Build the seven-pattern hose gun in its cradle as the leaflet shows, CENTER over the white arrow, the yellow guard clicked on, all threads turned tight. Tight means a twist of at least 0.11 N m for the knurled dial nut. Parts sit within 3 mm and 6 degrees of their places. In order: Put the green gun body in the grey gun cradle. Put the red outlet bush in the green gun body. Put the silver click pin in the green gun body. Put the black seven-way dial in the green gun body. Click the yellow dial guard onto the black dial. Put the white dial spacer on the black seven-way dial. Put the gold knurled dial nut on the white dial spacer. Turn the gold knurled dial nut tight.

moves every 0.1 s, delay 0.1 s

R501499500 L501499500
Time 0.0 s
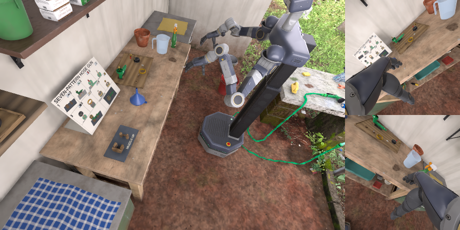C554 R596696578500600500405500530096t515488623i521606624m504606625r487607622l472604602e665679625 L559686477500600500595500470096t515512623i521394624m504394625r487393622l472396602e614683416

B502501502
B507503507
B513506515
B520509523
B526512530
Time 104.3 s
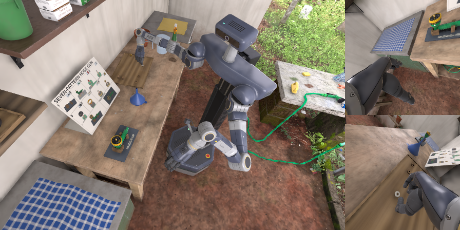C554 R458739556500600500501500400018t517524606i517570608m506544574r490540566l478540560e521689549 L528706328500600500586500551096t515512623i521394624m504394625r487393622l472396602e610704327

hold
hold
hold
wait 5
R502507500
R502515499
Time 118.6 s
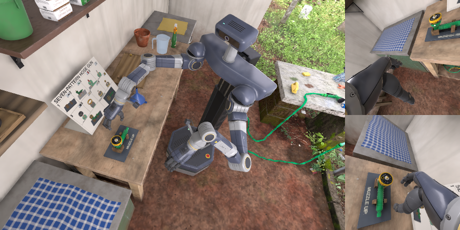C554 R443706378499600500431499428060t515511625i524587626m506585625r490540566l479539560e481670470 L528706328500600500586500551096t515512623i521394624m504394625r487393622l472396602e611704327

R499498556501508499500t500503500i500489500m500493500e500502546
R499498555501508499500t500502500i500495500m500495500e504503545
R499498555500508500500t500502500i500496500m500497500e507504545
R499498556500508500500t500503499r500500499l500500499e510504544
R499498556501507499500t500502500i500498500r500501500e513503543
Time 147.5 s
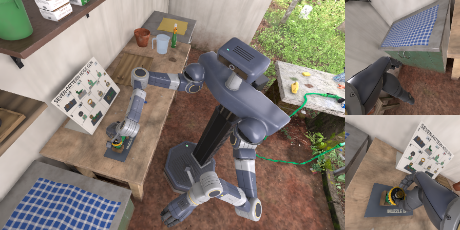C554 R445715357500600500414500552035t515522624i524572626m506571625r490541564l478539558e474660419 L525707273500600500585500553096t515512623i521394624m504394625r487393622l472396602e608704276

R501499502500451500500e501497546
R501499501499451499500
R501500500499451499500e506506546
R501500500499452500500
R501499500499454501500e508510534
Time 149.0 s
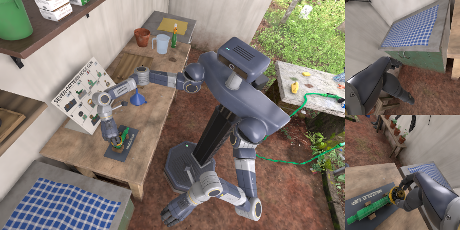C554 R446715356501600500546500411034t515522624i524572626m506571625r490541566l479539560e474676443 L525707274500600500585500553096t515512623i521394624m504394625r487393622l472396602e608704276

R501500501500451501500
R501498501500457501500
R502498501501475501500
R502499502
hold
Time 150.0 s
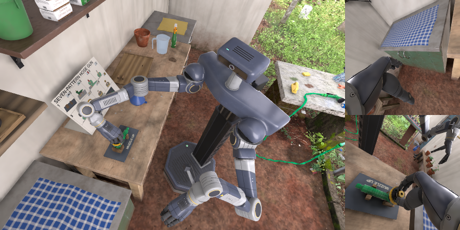C554 R446715357500600500592500461024t515527624i524565626m506567625r490541566l479539560e474670416 L525707273500600500585500553096t515512623i521394624m504394625r487393622l472396602e608704276

R501500501t500504500i500494500m500496500
Rt500502500i500494500m500496500
Rt500499500i500494500m500496501
Ri500499499m500496500
Rm500495500
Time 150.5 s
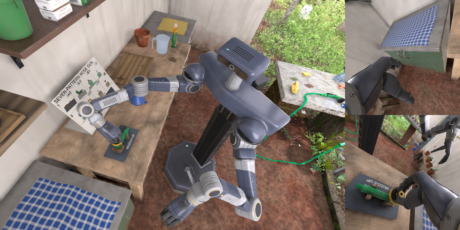C554 R446715357500600500592500461015t515528625i524557626m506561626r490541566l479539560e474670416 L525707273500600500585500553096t515512623i521394624m504394625r487393622l472396602e608704276

Rt500503499i500497499m500499499
Rt500508498i499494499m500498498l500500499
Rt501512497i499493499m500496498r500500497l500500497
Rl501500497
Rr500500497
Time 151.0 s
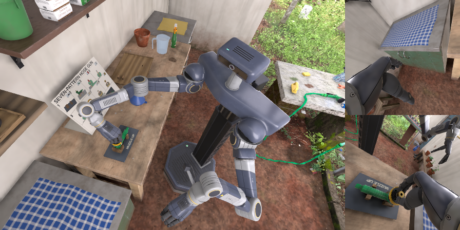C554 R446715357500600500592500461013t515529624i524556626m506559625r490541563l479539557e474670416 L525707273500600500585500553096t515512623i521394624m504394625r487393622l472396602e608704276

Rr500500497l501501497
hold
Rr500500497l500500498
Rr500501497l500500498
R501499501500505500500t501511497i498494497m500495498l500500498
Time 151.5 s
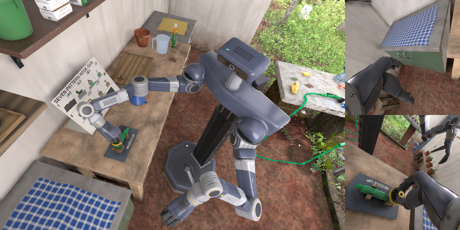C554 R446715357500600500592500461013t515529624i524556626m506559625r490541560l479539554e474670416 L525707273500600500585500553096t515512623i521394624m504394625r487393622l472396602e608704276

R501500501500523500500r500501498l500501498e496503531
R501500501500541500500t501512497r499501498
R501499503500548500500i499494498l500501499
R500499502499550500500t502514497i499493498m499494498r500501499l500501499e506507555
R500500501499550500500r500501499
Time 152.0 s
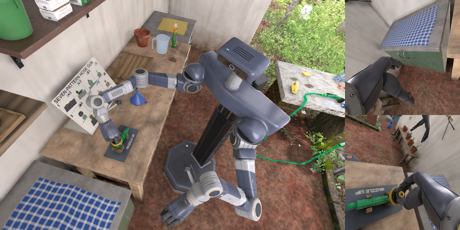C554 R446715356500600501553501415012t514530624i524555625m507560625r490542557l478541551e472673435 L525707273500600500585500553096t515512623i521394624m504394625r487393622l472396602e608704276

R500500501499549500500m499493497e509493539
R500500501500546500500t503512496
R500500501500543500500e506476518
R500500501499541501500i497492497
R500499502500539501500e503466500
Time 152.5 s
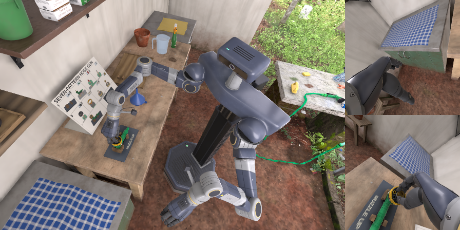C554 R445715356501600500469501405012t514531624i525556626m505560625r490543556l478541551e476667455 L525707273500600500585500553096t515512623i521394624m504394625r487393622l472396602e608704276

R501499502500538500500e500473491
R500500502500540500500
R500500502500541500500
R500500502500544500500
R500501502500548500500e493489458
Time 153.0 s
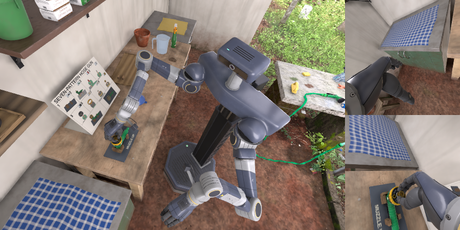C554 R445715356500600500412500453012t514531624i524556626m505560625r490543556l478541551e476653450 L525707273500600500585500553096t515512623i521394624m504394625r487393622l472396602e608704276

R501501502500549500500
R501500502501549500500e496498451
R501500503501550500500
R501500503500549500500t503511497m500495498e500508453
R502500502500534500500t501505499i499496499m500498499
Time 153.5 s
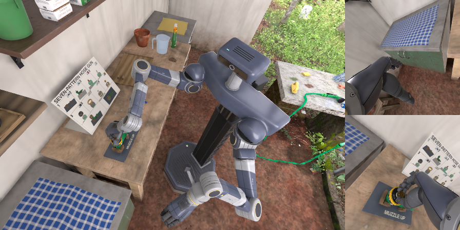C554 R445715357500600499410500543012t515530624i524556626m505559625r490543556l478541551e475651426 L525707273500600500585500553096t515512623i521394624m504394625r487393622l472396602e608704276

R502500502501514500500t499500500i500501500m500501500
Rt500499500i500502500m500502500
Rt500498500i500503500m500503500
Rt500496500i500504500m500504500
Rt500491500i501515499m500510500r500499502l500499502
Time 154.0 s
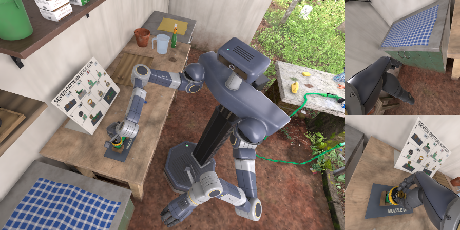C554 R445715357500600500421500562018t515527624i524559626m505562625r490543556l478541551e475653417 L525707273500600500585500553096t515512623i521394624m504394625r487393622l472396602e608704276

Rt500491500i499514499r500498506l501498505
Rt500497500i499508500m501506500r500500505l500499504
Rt500502500r500500502
Ri500499500r500500502l500500502
R500499501500485500500
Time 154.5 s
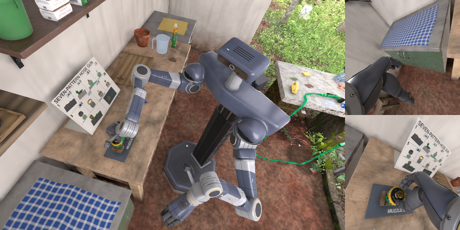C554 R445716357500600500421500561035t515521624i523572626m506571625r490542561l478540555e475653417 L525707273500600500585500553096t515512623i521394624m504394625r487393622l472396602e608704276

R500500501500465500500r500500502e499492531
R501500501499454500500r500500502l500500502
R501499501499451499500r500500502e502496547
R501499501500450500500
R501499500500450500500r500499501l501500501e505508544
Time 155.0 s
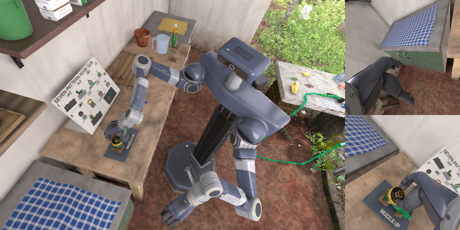C554 R445716357500600501401500484034t515522624i524571625m506572625r490541565l478540559e475650439 L525707273500600500585500553096t515512623i521394624m504394625r487393622l472396602e608704276

R501500500499454500500r500499501
R501499500498458500500r500499501e507509532
R501499500499460500500
R500499500499461500500e502520516
R501500500499462500500
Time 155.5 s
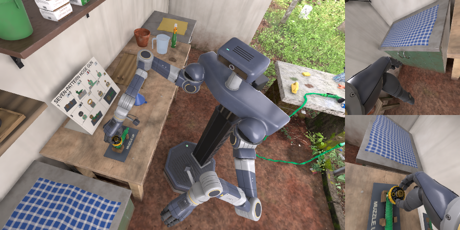C554 R445716356500600501438500421034t515522624i524571625m506572625r490540566l479540559e477655453 L525707273500600500585500553096t515512623i521394624m504394625r487393622l472396602e608704276

R501499500500462500500e497529501
R501500501500461500500e495526492 Le500499500
R501500501500459500500
R502499500500455500500e491519472
R502499500500452500500
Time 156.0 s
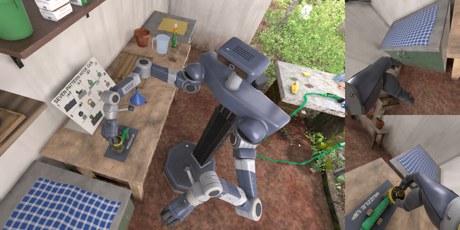C554 R445716357500600500509500400034t515522624i524572625m506572625r490540566l479540559e475669452 L525707273500600500585500553096t515512623i521394624m504394625r487393622l472396602e608704276

R502499501500451500500
R502500501500451500500e493496444
R502500501500451501500
R501499501500455501500
R501499501501473501500
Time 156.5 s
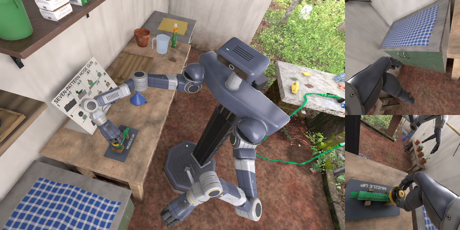C554 R446716356500600499585499447034t515522624i524572625m506572625r490540566l479540559e472671426 L525707273500600500585500553096t515512623i521394624m504394625r487393622l472396602e608704276

R502499501501491501500
hold
Rt500504500i500496500m500496500
Rt500505500i500495500m500495500
R501500501501500500500t500505500i500495500m500495500
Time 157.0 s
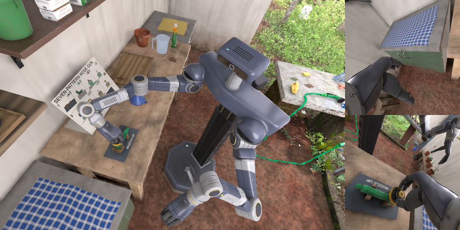C554 R446716357500600499592500461030t515524624i524569625m506569625r490540566l479540559e474669416 L525707274500600500585500553096t515512623i521394624m504394625r487393622l472396602e608704276

R501499501t500504500i500495500m500495500
R501499501t500504500i500495500m500495500
Rt500504500i500495500m500495500
Rt500499500i500495500m500495500
Ri500495500m500497500
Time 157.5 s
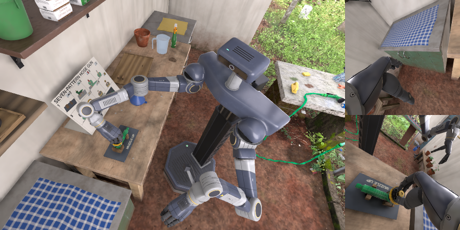C554 R446715357500600500592500461017t515530625i524561625m506562626r490540566l479540559e474669416 L525707273500600500585500553096t515512623i521394624m504394625r487393622l472396602e608704276

Ri500495500m500500499
Ri500494500
Rt500504499i500499499m500498499
Rt501509498i499498498m500496499r500500499l500500499
Rr500500497l500500497
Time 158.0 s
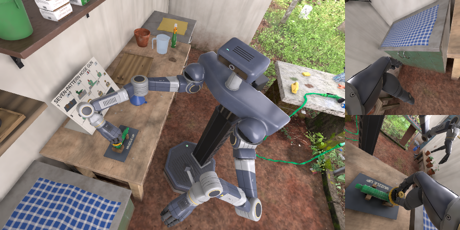C554 R446715357500600500592500461015t515528624i524557626m506560625r490540566l479540559e474669416 L525707273500600500585500553096t515512623i521394624m504394625r487393622l472396602e608704276

Ri499497499
Rt500508498i499496499m500496499r500500497l501500498
Rt500509498i499495499m499495499r500500497l501501498
Rl501501498
R501500501500503500500r500500497l500500498
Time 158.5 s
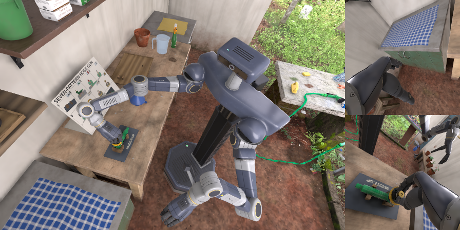C554 R446715357500600500592500461014t515529624i523557625m506559625r490540561l479540555e474669416 L525707273500600500585500553096t515512623i521394624m504394625r487393622l472396602e608704276

R501500501500521500500m500496498l500500498e497502530
R501500501500540500500t501509498r500501497l500500498
R500500503500548500500t502510498m500495498l500501498
R500500502499550500500t502511497e506507557
R500500501499550500500t502512497i499495498m500494498r499501499l500501499
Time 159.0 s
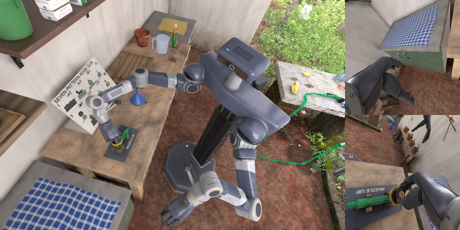C554 R446716356500600501555501416013t514530624i523557625m506559625r490541557l479541552e472672435 L525707274500600500585500553096t515512623i521394624m504394625r487393622l472396602e608704276

R500500501499549500500t502513497i499494498m500493497l500501499e510489542
R500499501499546500500t502512497r500501499
R500499501500542500500r500502499e508466518
R500500501500539500500
R501500502500538501500e504471500
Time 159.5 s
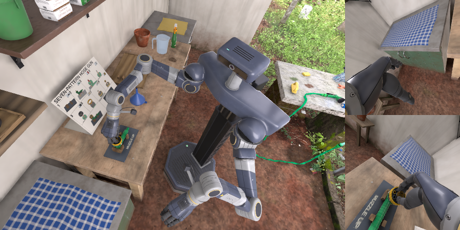C554 R445715356501600500465501406013t514530624i524557625m506559625r490543556l478542551e477658455 L525707273500600500585500553096t515512623i521394624m504394625r487393622l472396602e608704276

R501500502500536501500e500490496
R500501502500537500500
R500501502500539500500
R500500503500541500500
R500500503501545500500
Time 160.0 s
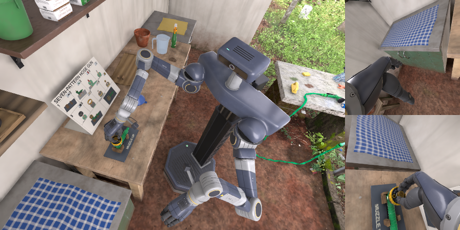C554 R445715356501600500416500446013t515530624i524557625m507559625r490543556l478542551e477652450 L525707273500600500585500553096t515512623i521394624m504394625r487393622l472396602e608704276

R500501503501548500500
R500501503501550501500e495496451
R500501503501550500500
R501500503501550500500e499506451
R502500503501543500500t501508498i499496499m500495498
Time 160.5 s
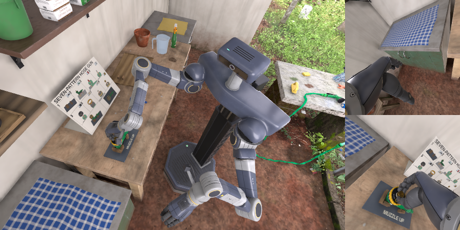C554 R445715357500600499410500544013t515530624i524557625m507559625r490543556l478542551e475650423 L525707273500600500585500553096t515512623i521394624m504394625r487393622l472396602e608703276

R502501502501524500500t500502500i500499500m500499500
Rt500499500i500501500m500501500
Rt500498500i500503500m500503500
Rt500497500i500504500m500504500
Rt500496500i500507500m500506500r500499501l500500501
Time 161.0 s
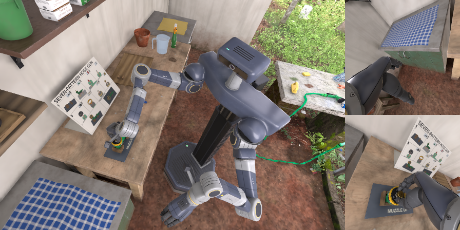C554 R445716357500600500421500562018t516527625i524559626m507561625r490543556l478542551e476652417 L525707273500600500585500553096t515512623i521394624m504394625r487393622l472396602e608704276

Rt500492499i500512499m500509500r500498503l501498503
Rt500495500r500497504l501497504
Rt500499500i500505500r500499506l500499504
Rr500500504l500499503
R501499501499494500500r500500502
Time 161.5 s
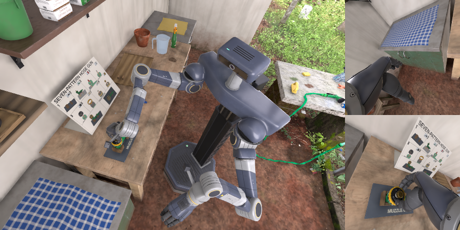C554 R445716357500600500421500561035t515521625i524571625m507571625r490540562l478540556e476652417 L525707273500600500585500553096t515512623i521394624m504394625r487393622l472396602e608704276

R500499501499475500500r500500502l500500502e499494521
R500499501500458500500r500500502
R501499502500452500500r500500502l501500502e501494544
R501499501499451500500r500500502
R501499500499451500500e505503546
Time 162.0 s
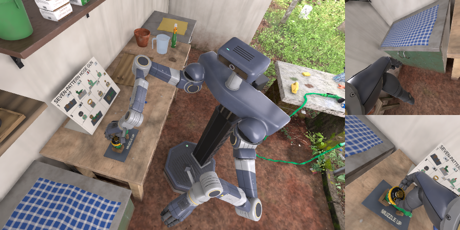C554 R445716357500600500400500503034t515522625i524571625m507571625r490540565l479539559e475649431 L525707273500600500585500553096t515512623i521394624m504394625r487393622l472396602e608704276

R501500500500452500500l500500501
R501499500499455500500e506512536
R500499500499459500500
R500499500499461500500
R501499500499462500500
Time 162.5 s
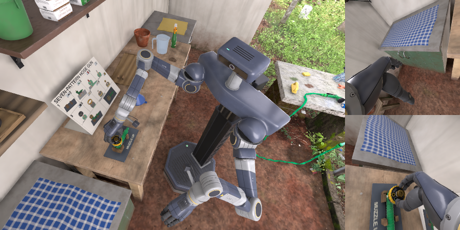C554 R445716357500600501432501426034t515522625i524571625m507571625r490541566l479539560e477654452 L525707273500600500585500553096t515512623i521394624m504394625r487393622l472396602e608704276

R501499500499462500500
R501499500500460500500e496541495
R501500501500459500500
R502501501500456500500
R502500501500452501500
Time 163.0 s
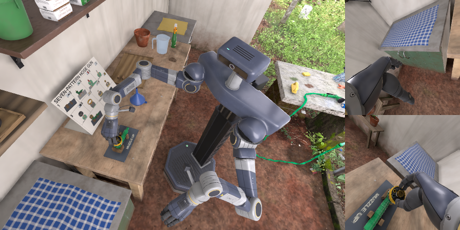C554 R445716357501600501501501400034t515522625i524571625m507571625r490541566l479539560e476672453 L525707273500600500585500553096t515512623i521394624m504394625r487393622l472396602e608703276

R502499500500451501500e490503455
R502500501500451500500e491491448
R501499501500451500500
R501499501500452501500e499483434
R502499501500465501500
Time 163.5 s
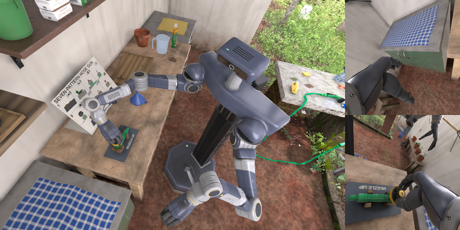C554 R446716357501600499586499449034t516522625i524571625m507571625r490541566l479539560e473671422 L525707273500600500585500553096t515512623i521394624m504394625r487393622l472396602e608704276

R501497501501485501500
hold
Rt500502500i500499500m500499500
R501500502t500506500i500495500m500495500
R501500501500500500500i500495500
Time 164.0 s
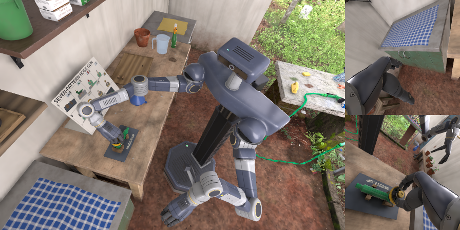C554 R446716357500600500592500461032t516523625i524570625m507570625r490541566l479539560e474669416 L525707273500600500585500553096t515512623i521394624m504394625r487393622l472396602e608704276

Rt499505500i500494500m500495500
Rt499505500i500494500m500495500
Rt500505500i500494500m500495500
Rt500499500i500494500m500495500
Rt500498500i500494500m500497500
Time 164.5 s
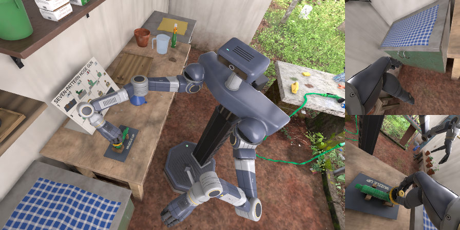C554 R446716357500600500592500461016t515530625i524561626m507562625r490541566l479539560e474669416 L525707273500600500585500553096t515512623i521394624m504394625r487393622l472396602e608704276

Rt501507498i499498499m499499499
Rt501514497i499499499m499498499r500500498l500500498
Rt501516496i499498498m500497498r500500497l501500497
Rt501510497i499496498r500500497
Rt501508498i499495498r500500497l501501497
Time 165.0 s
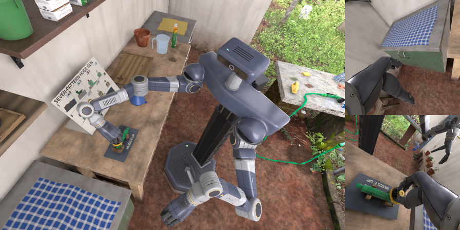C554 R446716357500600500592500461014t515532624i524561626m506562625r490541564l479539557e474669416 L525707273500600500585500553096t515512623i521394624m504394625r487393622l472396602e608704276

Ri499494498r500500497
Rr500500497l500500498
Rt501509497r500500497l500500498
R501499501500513500500t501510497l500500498
R501500501500533500500m499495498r500501497l500501498
R501500502500546500500l500501498e499512559
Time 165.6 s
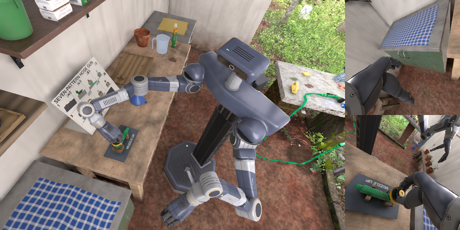C554 R446716356500600500589500454014t515532624i524560625m507562625r490540559l479540553e473670419 L525707273500600500585500553096t515512623i521394624m504394625r487393622l472396602e608704276

R501499502499550500500t501512497m499494498
R501499501499550500500i499494499m500494498r499501499l500501499e508502553
R500499500499550500500
R500499499499547500500i499494498r500501499e509486534
R500499500499544500500r500501499e507471522
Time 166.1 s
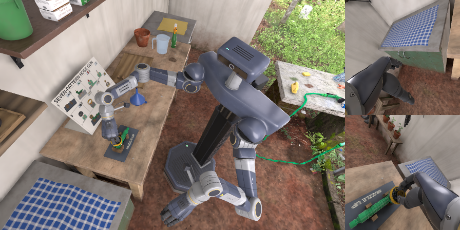C554 R446716356500600500509500400013t514532624i524559626m506562625r490542556l478542551e475670452 L525707274500600500585500553096t515512623i521394624m504394625r487393622l472396602e608704276

R500500501500542500500
R500499501500539500500
R501499501500537500500
R501500501500538500500t503512496e497493489
R501500501500541500500e493509485
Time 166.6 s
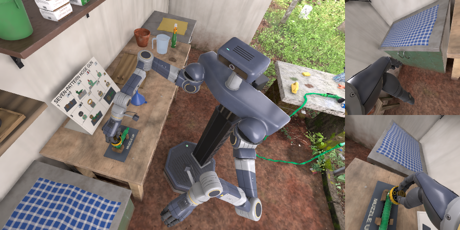C554 R445716357500600501444501417013t514532624i524559625m506562625r490543556l478542551e477655455 L525707273500600500585500553096t515512623i521394624m504394625r487393622l472396602e608704276

R500500501499544500500
R500500501500547500500
R500500502500549500500
R501500502500550500500e494496452
R501500502501550500500e498492449
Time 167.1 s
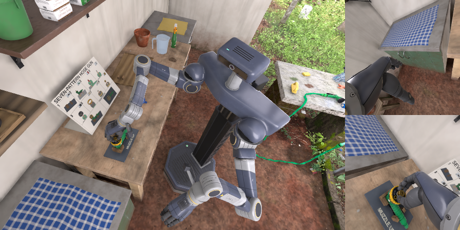C554 R445716357500600499401500488013t515533624i524560625m506562625r490543556l478542551e474656439 L525707273500600500585500553096t515512623i521394624m504394625r487393622l472396602e608704276

R501500503501549500500t501510497
R501500503500543500500t501506499i499496499m500496499e502504459
R502500502500524500500t500502500i500499500m500499500
R501500503501507500500t500499500i500501500m500502500
R501500503t500499500i500503500m500503500
